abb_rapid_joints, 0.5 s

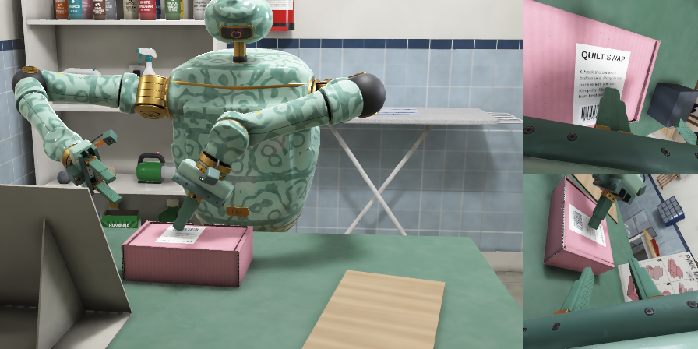R joints 131 71 -139 124 42 9 -31, 520 -185 149, 55 78 -30, 46 1 89, 50. L joints 115 20 -109 92 118 -52 81, 559 -26 93, 15 -48 -86, -3 -87 48, 0. Torso joints 232. Base. Camera 1764 374 500, -95 -18 -24, -19 98 0
T_ROB_R: MoveAbsJ [131.4,71.1,-139.3,124.0,42.2,8.7,-31.4], vmax, fine, tool0;
T_ROB_R: g_MoveTo 50.3;
T_ROB_L: MoveAbsJ [114.6,20.3,-109.1,92.0,117.6,-52.0,80.9], vmax, fine, tool0;
T_ROB_L: g_MoveTo 0.0;
Set_torso [232.1];
Set_base [0.0,0.0,0.0];

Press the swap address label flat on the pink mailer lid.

T_ROB_R: MoveAbsJ [131.4,71.1,-139.4,124.0,42.2,8.8,-31.4], vmax, fine, tool0;
T_ROB_L: MoveAbsJ [114.8,21.1,-110.9,97.1,112.5,-49.0,85.7], vmax, fine, tool0;
T_ROB_L: g_MoveTo 0.1;
Set_base [0.1,-0.2,0.0];
